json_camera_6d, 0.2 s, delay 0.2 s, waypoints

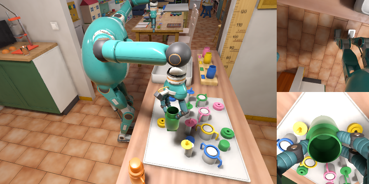R 133 77 575, 8 79 61, -56 -47 68, 35, tips 0 -26 144, 12 27 146, -12 27 146. L 138 -576 1355, 6 79 60, -7 61 -79, 126, tips 0 75 145, 12 -74 147, -12 -74 147. Base. Camera 1475, -6 -79 -61
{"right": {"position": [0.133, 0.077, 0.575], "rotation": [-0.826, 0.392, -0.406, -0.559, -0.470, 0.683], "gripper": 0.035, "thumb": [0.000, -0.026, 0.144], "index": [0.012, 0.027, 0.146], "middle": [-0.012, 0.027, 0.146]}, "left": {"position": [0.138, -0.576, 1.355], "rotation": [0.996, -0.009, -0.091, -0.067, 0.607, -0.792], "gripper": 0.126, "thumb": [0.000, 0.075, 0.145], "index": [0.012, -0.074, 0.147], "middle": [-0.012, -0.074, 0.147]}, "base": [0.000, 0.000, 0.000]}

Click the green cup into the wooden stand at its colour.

{"right": {"position": [0.133, 0.077, 0.575], "rotation": [-0.823, 0.389, -0.414, -0.564, -0.468, 0.680], "gripper": 0.022, "thumb": [0.000, 0.009, 0.127], "index": [0.012, -0.004, 0.134], "middle": [-0.012, -0.003, 0.134]}, "left": {"position": [0.138, -0.575, 1.354], "rotation": [0.996, -0.010, -0.091, -0.066, 0.611, -0.789], "gripper": 0.126, "thumb": [0.000, 0.075, 0.145], "index": [0.012, -0.074, 0.147], "middle": [-0.012, -0.074, 0.147]}, "base": [0.001, 0.004, 0.009]}
